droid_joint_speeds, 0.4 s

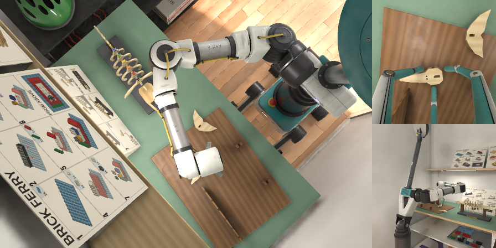R joints 120 36 -95 102 -81 90 88, 561 -72 27, 0 0 -100, -92 39 0, 65, tips 0 -38 199, 34 19 200, -34 19 199. Torso joints 130. Base. Camera 624 -103 1468, -8 -9 -99, -73 68 0

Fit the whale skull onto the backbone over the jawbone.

[-0.01, 0.00, 0.00, 0.00, -0.01, -0.01, 0.00, 0.81, 0.000, 0.018, -0.002, -0.020, -0.012, -0.005, 0.020, -0.011, -0.002, 0.000, 0.000, 0.000, 0.000]
